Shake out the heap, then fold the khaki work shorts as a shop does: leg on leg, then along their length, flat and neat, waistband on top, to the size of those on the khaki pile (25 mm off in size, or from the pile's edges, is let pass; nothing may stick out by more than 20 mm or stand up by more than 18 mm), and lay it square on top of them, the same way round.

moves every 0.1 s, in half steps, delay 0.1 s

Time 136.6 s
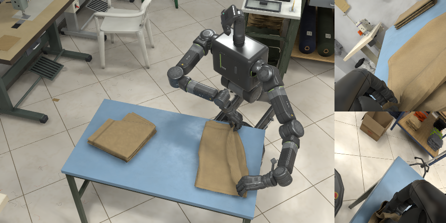C543 R590882620488599502597512478001t513542622i522557625m504559625r487557621l472558610e510831668 L588881512470595503595530489000t516458623i521442625m504444625r488444622l472442609e654844575

R499500504497504485500t501488501i499508500m500507500r500507500l500508500 L501498504498500489500t499515501i500494500m500493500r500493500l500493500
R501500504498504487500t500499500i500501500m500501500r500501500l500503500 L501498504498500487500t499509500i500498500m500499500r500497500l500495500
R506498503498502491500t499498499i500504500m500504500r500505500l500505500 L502498502500500490500t500506500i500495501m500496500r500494500l500493500
R510500502t499500500m500502500r500502500 L506500503499498494500
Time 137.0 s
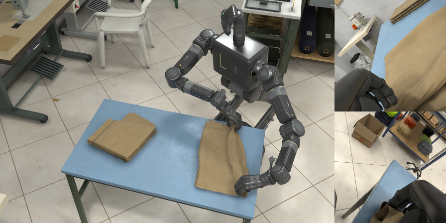C543 R590882620498600501597502475021t516528625i521564625m504564625r487564621l472566609e507835673 L588882513478597502597522489022t514473625i521437625m504437625r488437622l472436609e655842575

R513500498500502500500t500498500i500503500m500504500r500504500l500504500 L510500502499498494500t501502500i500496500m500496500r500496500l500496500
R515500497m500502500 L512498500499498494500r500497500l500497500
R515498497500502500500t500498500i500502500m500502500r500502500l500502500 L513498498499498494500i500498500m500498500
R516498499498502500500i500502500 L513498498499498494500i500497500m500498500r500498500l500497500
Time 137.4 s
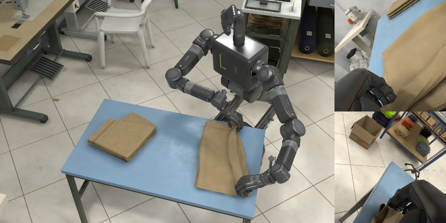C543 R592882620499600501597501474024t515527625i521566625m504567625r487567621l472569609e508836672 L590882512483598502598517490027t515476624i521433625m504433625r488433622l472431609e655841574

R517500497498504500500t500498500i500503500m500502500r500502500l500502500 L514496499500498492500t499500500m500498500
R521500498500504500500i500502500 L517496497500496492500t500499500r500499500
R523498496 L521496496499496494500
R527496495500502500500 L525496497499496496500
